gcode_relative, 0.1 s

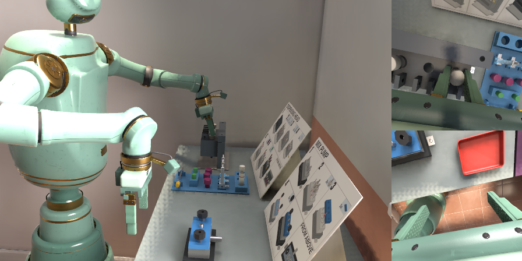R 367 -436 954, 0 0 -100, 0 -100 0, 110. L 506 348 931, 31 0 -95, 0 -100 0, 24. Base. Camera 562 -1246 1404, -8 96 -28, 100 9 2

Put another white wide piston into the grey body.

T2 G91 G1 X0.0 Y0.1 Z-1.0 A0.0 B0.0 C0.0 S0.0
